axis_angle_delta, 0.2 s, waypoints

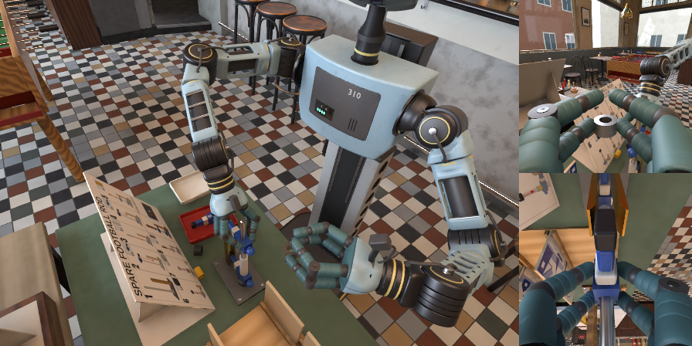R 505 40 224, 6 54 -84, -99 14 1, 18, tips 18 -16 130, 19 18 130, -19 18 130, -19 -16 131. L 524 206 410, 43 -90 0, -90 -43 0, 4, tips 19 11 129, 19 -9 128, -19 -18 131, -19 19 131. Base. Camera 768 351 847, -51 -50 -70, -72 69 3

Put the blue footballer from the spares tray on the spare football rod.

right position: 0.0 0.0 -3.9; rotation: -0.65 -0.58 -0.49 0.1; gripper: 0.3; thumb: 0.0 1.9 -0.8; index: 0.0 -3.3 -1.8; middle: 0.0 -3.4 -2.0; ring: 0.0 3.2 -1.8
left position: 0.0 0.0 0.0; gripper: 0.3; thumb: 0.0 0.0 0.0; index: 0.0 0.0 0.0; middle: 0.0 0.9 -0.3; ring: 0.0 -0.9 -0.3
base: 0.0 0.0 0.0
